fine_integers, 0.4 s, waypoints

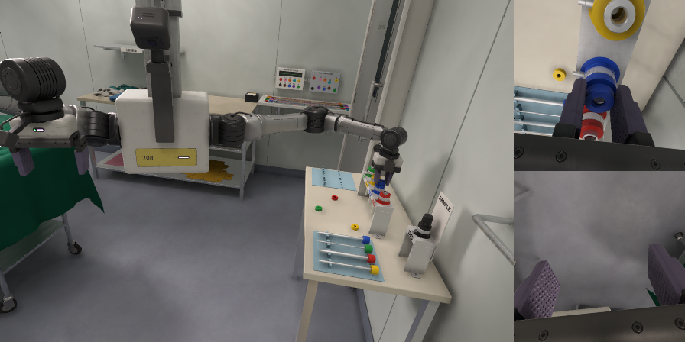R 485 -182 1184, 0 0 -100, 0 -100 0, 94. L 206 803 977, 0 0 -100, 34 94 0, 29. Base. Camera 1099 101 1464, -88 20 -43, 19 98 7
48520,-18177,118413,31415,-14,7,9400,20601,80273,97716,-5491,-30923,75,2857,0,0,0

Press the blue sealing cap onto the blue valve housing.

48515,-18172,118413,31415,-13,7,9400,20436,79998,96382,-5493,-30916,67,0,1,-1,0
